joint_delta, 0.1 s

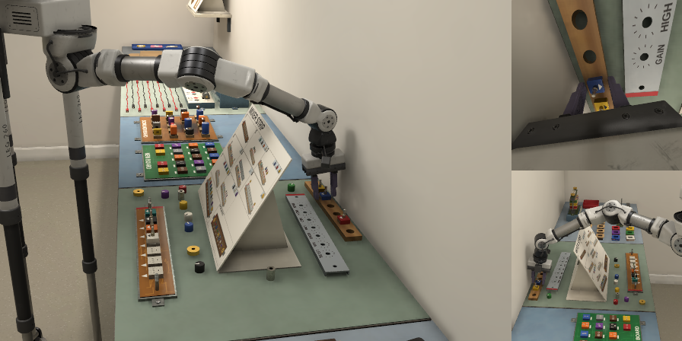R joints 7 100 -127 60 -62 57 104, 891 198 31, 12 7 -99, -86 -49 -14, 40. Torso joints 671. Base. Camera 1088 -1189 670, -26 89 -39, 95 30 4

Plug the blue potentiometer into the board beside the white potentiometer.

R500500500500500500500460 B500500500
